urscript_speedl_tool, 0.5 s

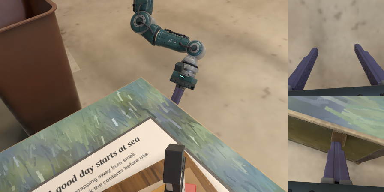R 17 670 649, -45 71 -54, -77 0 64, 0. L 606 599 1052, 0 100 -1, -80 -1 -60, 80. Camera 926, -7 67 74, 99 11 0

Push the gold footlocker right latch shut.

speedl(in_tool([0.016, 0.007, 0.019, 0.00, 0.00, 0.00]), a=5) # right
rq_move(255) # right
speedl(in_tool([0.000, 0.000, 0.000, 0.00, 0.00, 0.00]), a=5) # left
rq_move(0) # left
